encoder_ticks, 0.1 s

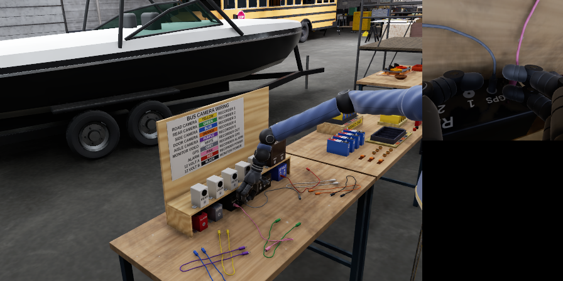R joints 69 60 -92 82 -47 -1 46, 850 -499 47, 30 23 -93, 40 85 34, 25, tips 0 -24 158, 15 22 160, -15 25 160. Torso joints 907. Base. Camera 553 1134 1012, 26 -90 -35, -97 -26 -5
2838,2732,1001,2986,1509,2033,2572,25,0,-24,158,15,22,160,-15,25,160,907,0,0,2048

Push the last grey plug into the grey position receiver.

2874,2774,969,3027,1479,2077,2458,23,0,-23,159,15,23,160,-15,22,160,907,0,0,2048
